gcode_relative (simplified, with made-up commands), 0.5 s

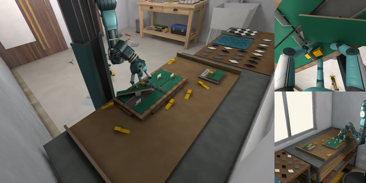R 318 -182 56, 13 6 -99, -99 4 -12, 57, tips 0 -34 152, 36 21 153, -30 17 152. Base. Camera 521 -842 563, -26 72 -64, 96 28 -7

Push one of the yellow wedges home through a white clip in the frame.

G91 G1 X-3.1 Y-30.3 Z32.2 A0.2 B1.1 C-5.5 S54.7
M100 (index) -8.1 -4.6 -2.0
